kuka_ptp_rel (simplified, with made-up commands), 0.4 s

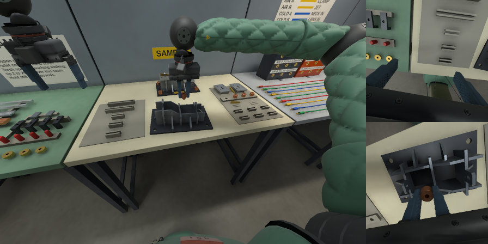R joints 109 42 -91 122 -72 92 -97, 598 -87 130, 0 -1 -100, 4 100 -1, 23. L joints 143 62 -121 124 -62 92 53, 572 312 213, 0 0 -100, -4 -100 0, 110. Torso joints 477. Camera 143 -12 389, 73 -12 -67, -16 -99 0

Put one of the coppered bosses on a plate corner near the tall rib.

R: PTP_REL {A1 0.88, A2 -9.21, A3 1.14, A4 0.35, A5 1.70, A6 -2.20, A7 9.36}
R: GRIP(0.0)
L: PTP_REL {A1 -0.03, A2 -0.07, A3 0.00, A4 0.04, A5 -0.01, A6 -0.06, A7 0.08}
